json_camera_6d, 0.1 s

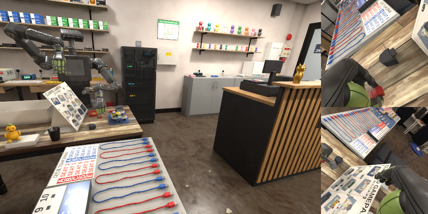R -716 -263 1105, -4 95 32, 41 31 -86, 96, tips 15 -12 123, 21 106 124, 4 106 125, -13 107 122, -28 104 102. L -463 70 1132, -4 95 32, -39 -31 87, 5, tips 15 -33 124, 15 -62 125, 7 -45 63, -10 -42 56, -22 -42 51. Base. Camera 1244, 4 -95 -32
{"right": {"position": [-0.716, -0.263, 1.105], "rotation": [0.911, -0.096, 0.402, 0.411, 0.312, -0.857], "gripper": 0.096, "thumb": [0.015, -0.012, 0.123], "index": [0.021, 0.106, 0.124], "middle": [0.004, 0.106, 0.125], "ring": [-0.013, 0.107, 0.122], "little": [-0.028, 0.104, 0.102]}, "left": {"position": [-0.463, 0.070, 1.132], "rotation": [-0.920, 0.093, -0.382, -0.391, -0.312, 0.866], "gripper": 0.005, "thumb": [0.015, -0.033, 0.124], "index": [0.015, -0.062, 0.125], "middle": [0.007, -0.045, 0.063], "ring": [-0.010, -0.042, 0.056], "little": [-0.022, -0.042, 0.051]}, "base": [0.000, 0.000, 0.000]}

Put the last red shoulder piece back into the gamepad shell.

{"right": {"position": [-0.715, -0.263, 1.105], "rotation": [0.911, -0.096, 0.402, 0.411, 0.312, -0.857], "gripper": 0.096, "thumb": [0.015, -0.012, 0.123], "index": [0.021, 0.106, 0.124], "middle": [0.004, 0.106, 0.125], "ring": [-0.013, 0.107, 0.122], "little": [-0.028, 0.104, 0.102]}, "left": {"position": [-0.419, 0.051, 1.139], "rotation": [-0.926, 0.087, -0.367, -0.375, -0.314, 0.872], "gripper": 0.000, "thumb": [0.017, -0.047, 0.120], "index": [0.017, -0.048, 0.120], "middle": [0.007, -0.045, 0.063], "ring": [-0.010, -0.043, 0.055], "little": [-0.022, -0.042, 0.051]}, "base": [0.000, 0.000, 0.000]}
